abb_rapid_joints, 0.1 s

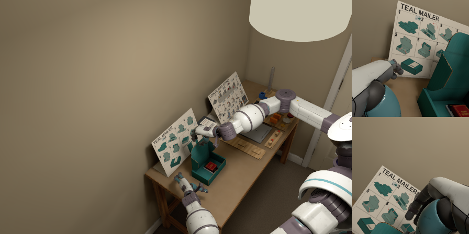R joints 104 18 -89 98 30 -77 81, 798 150 282, 34 4 -94, 93 11 34, 23, tips 22 36 153, 30 80 154, 6 80 154. L joints 50 65 -50 99 87 -22 37, 715 293 75, 9 -74 -67, -99 -11 -1, 119, tips 21 45 130, 30 -160 131, 6 -160 132. Torso joints 511. Base. Camera 35 973 1493, 56 -49 -66, -71 -70 -8
T_ROB_R: MoveAbsJ [104.1,17.7,-89.4,98.4,29.7,-76.5,81.1], vmax, fine, tool0;
T_ROB_R: g_MoveTo 23.4;
T_ROB_R: Set_thumb [21.6,36.2,152.8];
T_ROB_R: Set_index [29.9,79.8,154.1];
T_ROB_R: Set_middle [5.6,80.2,154.2];
T_ROB_L: MoveAbsJ [50.0,64.9,-50.2,99.3,87.0,-22.4,36.7], vmax, fine, tool0;
T_ROB_L: g_MoveTo 119.0;
T_ROB_L: Set_thumb [21.5,44.8,130.2];
T_ROB_L: Set_index [30.5,-160.0,130.6];
T_ROB_L: Set_middle [5.7,-160.4,131.7];
Set_torso [511.1];
Set_base [0.0,0.0,0.0];

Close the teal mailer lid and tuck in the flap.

T_ROB_R: MoveAbsJ [103.8,17.6,-89.5,97.8,29.5,-75.9,80.9], vmax, fine, tool0;
T_ROB_R: g_MoveTo 30.7;
T_ROB_R: Set_thumb [21.6,31.2,152.8];
T_ROB_R: Set_index [29.9,84.8,154.1];
T_ROB_R: Set_middle [5.6,85.2,154.2];
T_ROB_L: MoveAbsJ [50.2,64.0,-50.6,99.2,85.0,-22.2,38.2], vmax, fine, tool0;
T_ROB_L: Set_thumb [21.0,45.4,129.4];
T_ROB_L: Set_index [30.4,-160.2,130.1];
T_ROB_L: Set_middle [5.8,-160.7,131.6];
